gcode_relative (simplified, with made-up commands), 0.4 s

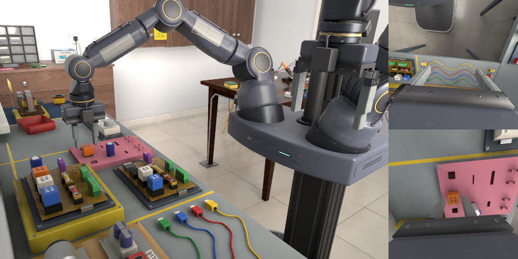R 614 -329 57, 0 0 -100, -100 2 0, 42. L 361 255 265, 0 0 -100, 0 100 0, 110. Base. Camera 855 522 414, -57 -75 -35, -80 60 3

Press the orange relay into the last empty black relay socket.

T1 G91 G1 X-0.2 Y0.0 Z-16.5
